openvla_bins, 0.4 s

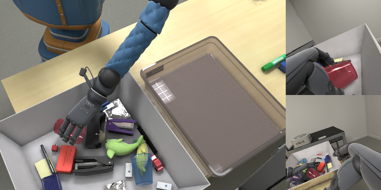R -513 -131 910, 79 37 49, -3 82 -57, 96, tips 17 -13 122, 29 106 124, 6 107 125, -18 107 121. L -237 114 1033, -38 66 65, 41 -51 76, 58, tips 16 -10 124, 27 -83 125, 6 -85 124, -16 -86 121. Camera 998, 3 -52 -85

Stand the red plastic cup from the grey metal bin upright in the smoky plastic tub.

128 128 128 128 128 128 255 128 128 128 128 128 128 128 128 128 128 128 128 138 97 87 128 128 128 114 128 128 128 128 128 128 128 128 128 128 128 128
